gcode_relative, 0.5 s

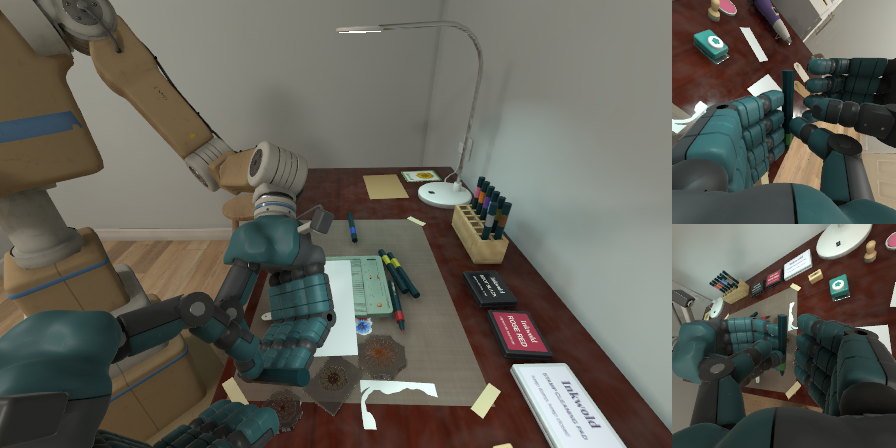R 715 144 205, 20 80 -56, 60 -56 -57, 36, tips 0 -33 180, 43 29 184, 14 29 184, -14 29 184, -43 29 184. L 685 196 161, 60 -55 -58, -18 -80 58, 6, tips 0 21 178, 43 -11 182, 14 -11 182, -14 -11 182, -43 -11 182. Camera 909 108 485, -63 58 -52, 69 73 -2

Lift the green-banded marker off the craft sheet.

T1 G91 G1 X0.0 Y-0.1 Z0.0 A0.0 B0.0 C0.0 S35.6
T2 G91 G1 X0.1 Y-1.7 Z0.7 A0.0 B0.0 C0.0 S0.0
